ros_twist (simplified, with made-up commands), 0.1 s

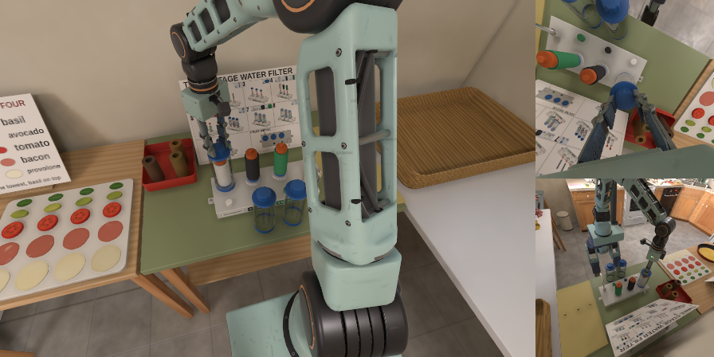R 522 118 223, 0 0 -100, -61 79 0, 36. Base. Head -15 52. Camera -8 115 714, 60 -16 -78, -26 -96 0

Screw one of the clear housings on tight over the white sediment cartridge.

twist: {linear: {x: 0.000, y: 0.000, z: 0.000}, angular: {x: 0.04, y: 0.00, z: -0.05}}
gripper: {position: 0.049}
cmd_vel: {linear: {x: 0.000, y: 0.000}, angular: {z: 0.00}}
head: {pan: 0.00, tilt: 0.00}
